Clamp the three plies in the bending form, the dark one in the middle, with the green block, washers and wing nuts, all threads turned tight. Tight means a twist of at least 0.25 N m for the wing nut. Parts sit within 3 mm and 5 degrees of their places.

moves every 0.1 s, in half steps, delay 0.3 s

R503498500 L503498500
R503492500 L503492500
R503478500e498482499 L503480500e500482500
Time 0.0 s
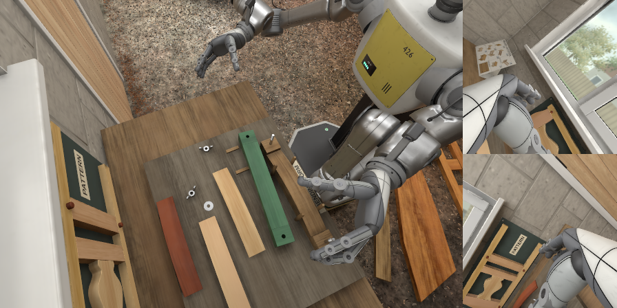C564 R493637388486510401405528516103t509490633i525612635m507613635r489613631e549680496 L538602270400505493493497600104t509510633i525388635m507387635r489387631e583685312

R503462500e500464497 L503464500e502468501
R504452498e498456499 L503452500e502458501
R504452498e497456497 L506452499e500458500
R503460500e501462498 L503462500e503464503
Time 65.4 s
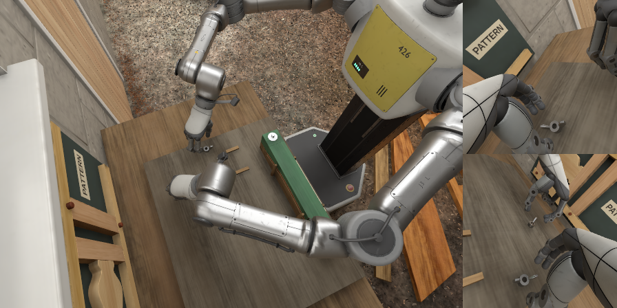C564 R478688351500600500448500415049t513518634i525583635m507584635r489544572e503633459 L469688305500600500598500483050t513482634i525416635m507416635r489457571e573629265

R505508497t501505500i500495500m500495500 L502508504t501495500i500505500m500505500
R508516494i500495500 L501516508
R506526492498500499500t501504500i500495500m500495500 L501526511499502502500i500505500m500505500
R506534492t501504500i500495500m500495500 L500534510t501497500i500505500m500504500
R505530497i500495500m500495500 L501530506t500497500m500504500
R503520500t501503500i500495500m500495500 L503520503t500497500i500505500m500504500
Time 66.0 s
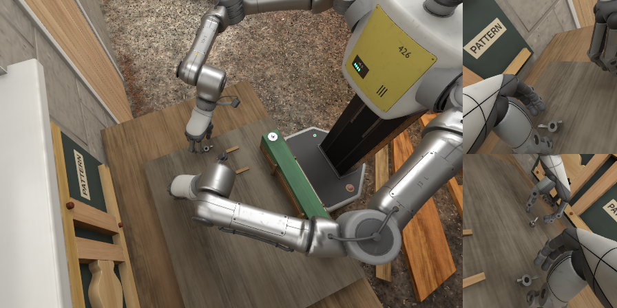C564 R479690350500600500448500415041t514522634i525579635m507579635r489544572e503634458 L469690306500600500598500483042t514478634i525420635m507420635r489457571e572630266

R503510500t501503500i500495500m500495500 L503508500t501497500i500505500m500504500e495502506
Rt501503500i500495500m500495500 Lt501497500i500505500m500504500
Rt501503500i500495500m500495500 L503498500t501496500i500505500m500504500
Rt501504500i500495500m500495500 Li500505500m500504500
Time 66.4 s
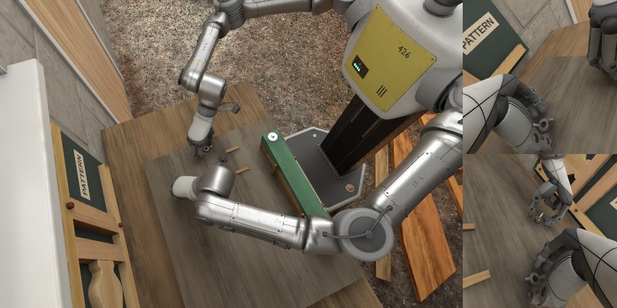C564 R479696349501600500448500415031t514526634i525573636m507573635r489544572e504637457 L469696307500600500598500482034t514475634i525425635m507425635r489457571e572633267

Ri500495500m500495500 Lt501497500i500505500m500504500
Rt501504501i500494500m500495500 Lt501497500i500505500m500504500
Ri500494500m500495500 Lt501496500i500505500m500504500
Rt501505500i500494500m500494500 Li500505500m500504500
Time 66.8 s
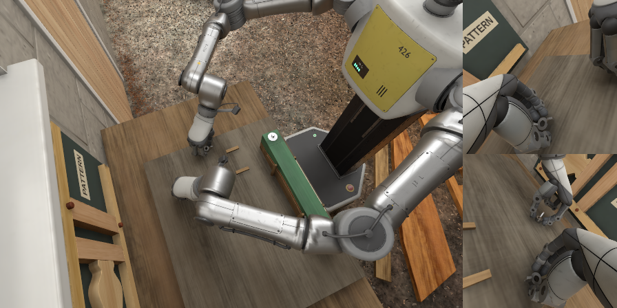C564 R479697349501600500448500415021t515529634i525567636m506567635r489544572e504638457 L469697307500600500598500482024t515471634i525432635m507430635r489457571e572632267

Ri500498499m500498499 Lt501496500i500505500m500505500
Rt501511497i499496498m500496498r500500498 Lt500501500i500500499m500505500
Rt502518494i498494497m500494496r500500497 Lm500505500
Rt502519494i498492497m500492496r500500497 Lt501494499i499504499m500501499
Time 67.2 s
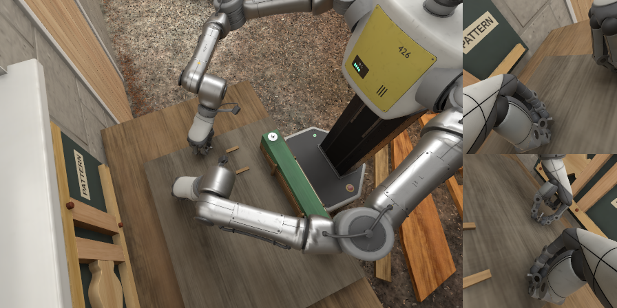C564 R479696349501600500448500415013t515531635i526561636m507562636r489544572e504638457 L469697307500600500598500482016t516468634i526437636m507435635r489457571e572632267

R503496500t502518494i498490496m499490495r500500497 L504496501t501487497i499507499m500502498r500500497
R504482501t501517495r500500497 L504482501t501489498i499506499m500501499
R507466501t501517495r500500497 L510466498500496500500t501490497i499506498m500503498r500500497
R523448503t501518495i498491497r500500497 L534452490500486500500t501489497i499508498m499505498r500500497
